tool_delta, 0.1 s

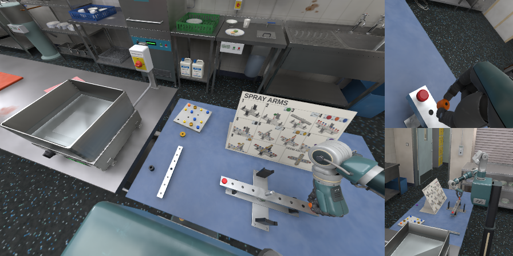R 432 532 49, 1 100 -6, 22 -6 -97, 5, tips 17 33 124, 16 61 125, 7 45 62, -10 43 56, -22 42 51. Base. Head 18 54. Camera 648, 0 81 59, 100 0 0

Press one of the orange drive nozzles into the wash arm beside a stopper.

R500500499500500500495t501511497i502490497m500500500r500500500l500500500 B500500500
